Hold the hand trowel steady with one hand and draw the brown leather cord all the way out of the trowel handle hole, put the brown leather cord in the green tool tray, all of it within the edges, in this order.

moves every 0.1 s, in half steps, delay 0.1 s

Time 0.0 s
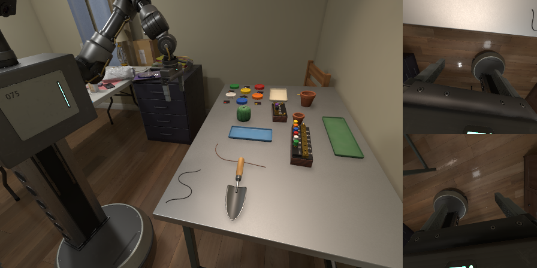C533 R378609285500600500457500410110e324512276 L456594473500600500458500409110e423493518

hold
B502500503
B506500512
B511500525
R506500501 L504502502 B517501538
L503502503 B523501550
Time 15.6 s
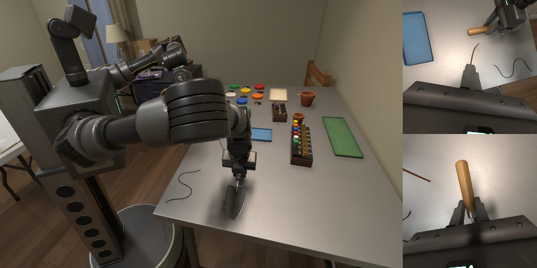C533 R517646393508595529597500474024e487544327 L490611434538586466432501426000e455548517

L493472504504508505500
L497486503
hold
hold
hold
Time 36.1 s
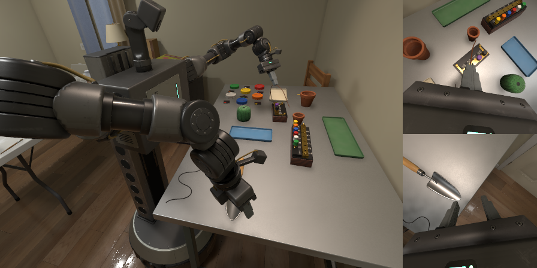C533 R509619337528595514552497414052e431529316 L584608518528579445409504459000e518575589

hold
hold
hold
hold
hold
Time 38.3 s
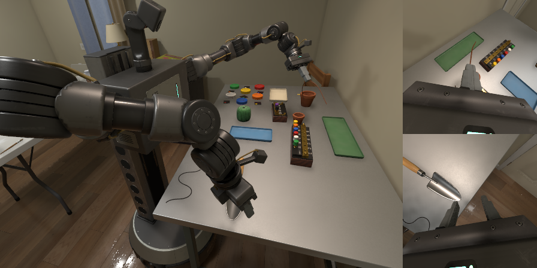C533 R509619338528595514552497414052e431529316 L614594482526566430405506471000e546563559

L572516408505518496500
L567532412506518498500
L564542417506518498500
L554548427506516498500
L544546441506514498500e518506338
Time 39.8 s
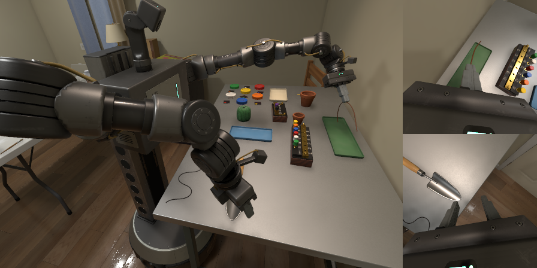C533 R509619338528595514552497414052e431529316 L638607452511571431401510494000e560562502

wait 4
L498508501
L500520503503500500500
L501538504504502502500
L501552507504502502500
L498564507504502502500
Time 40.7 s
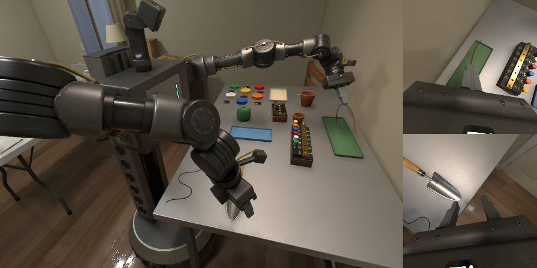C533 R509619338528595514552497414052e431529316 L637613452510572432401509495000e560565501

L495568504506502501500
L493568501507502502500
L490564498
L489562496504502502500
L489560496506502501500
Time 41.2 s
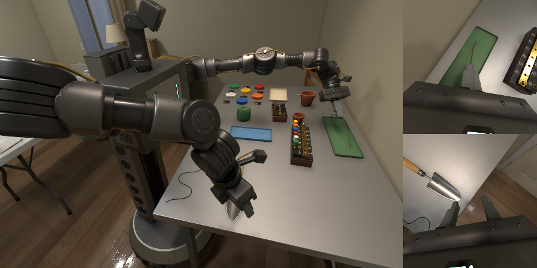C533 R509619337528595514552497414052e431529316 L636630453508575435400508496000e561574502

L489554496506502501500
L492546496504500502500
L493536498
L496528498503500500500
L497518500
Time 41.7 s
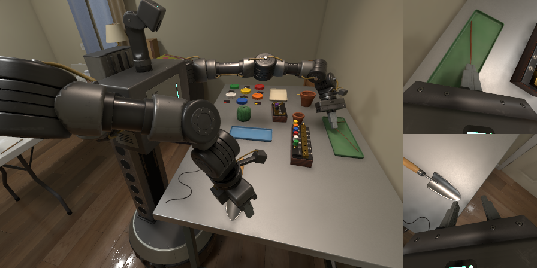C533 R509619337528595514552497414052e431529316 L634641452507578437400507498000e561579501

L497512500
hold
hold
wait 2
L500500500500500500513
hold
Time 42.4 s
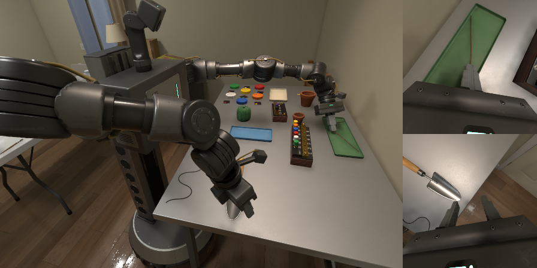C533 R509619338528595514552497414052e431529316 L633644452507578438400507498000e561580501

hold
hold
hold
hold
L500496500
L500488500
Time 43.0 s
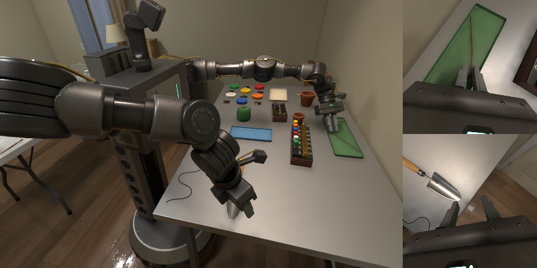C533 R509619338528595514552497414052e431529316 L633644452507578438400507498013e561580501

L500476503500500500505
L498456510
L497436518500500500513
L497420528
L497420534500500500503
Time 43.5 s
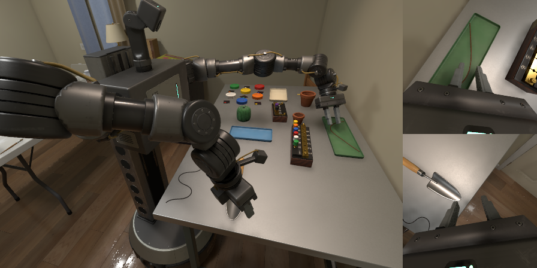C533 R509619338528595514552497415052e431529316 L633631455507578438400507498027e561572505

L496434529
L496456521
L498478510
hold
hold
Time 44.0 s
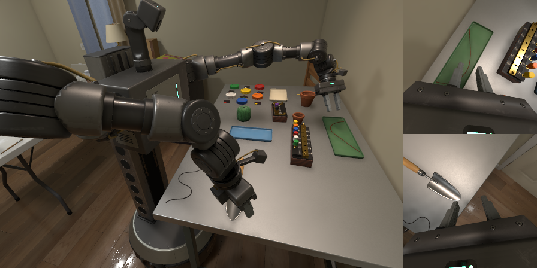C533 R509619338528595514552497414052e431529316 L633621460507578438400507498030e561565509

hold
hold
hold
hold
hold
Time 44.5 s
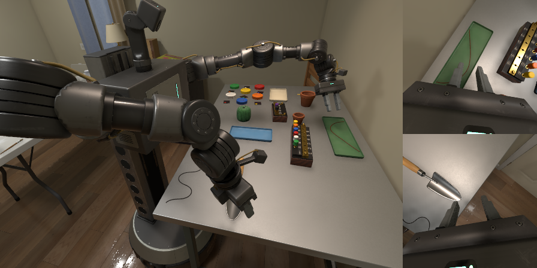C533 R509619338528595514552497414052e431529316 L633621460507578438400507498030e561565509

hold
hold
hold
hold
hold
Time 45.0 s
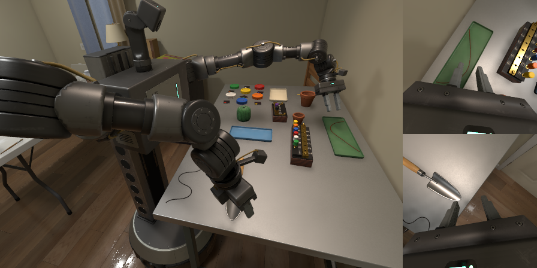C533 R509619338528595514552497414052e431529316 L633621460507578438400507498030e561565509

done
